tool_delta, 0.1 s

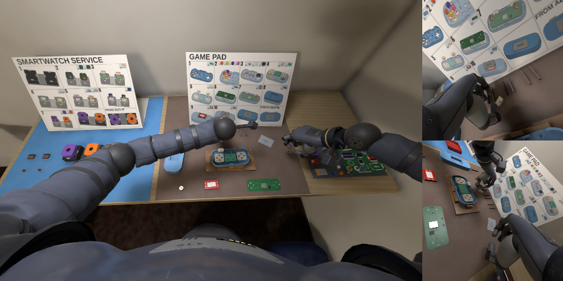R 296 563 308, 0 100 0, -67 0 74, 5, tips 18 32 106, 18 62 108, 6 43 74, -10 40 66, -22 39 59. L 38 627 418, 0 100 0, 15 0 -99, 12, tips 17 -28 106, 18 -66 108, 6 -44 74, -10 -40 66, -22 -39 60. Base. Head 4 58. Camera 652, 0 85 53, 100 0 0

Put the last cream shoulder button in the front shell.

R500501500500500500499t500500500i500501501m500501499r500500500l500500499 L500500504500500501500t500500500i500500500m500500500r500500500l500501500 B500500500
